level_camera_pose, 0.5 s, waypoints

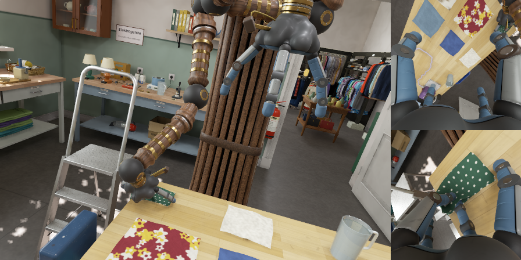R -99 645 896, 15 75 65, -17 67 -73, 0, tips 0 -13 180, 116 0 177, 0 4 181, -116 0 177. L 194 96 557, 0 100 0, -95 0 32, 195, tips 0 110 179, 110 0 179, 0 -110 179, -110 0 179. Camera 1524, 6 34 94, 99 -17 0
R475661474515575565483567427000t500500500i500500500m500500500r500500500 L549524389500600500405500532195t500500500i500500500m500500500r500500500

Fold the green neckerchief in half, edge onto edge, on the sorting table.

R474662475516574565483567428000t500525484i500500499m500462473
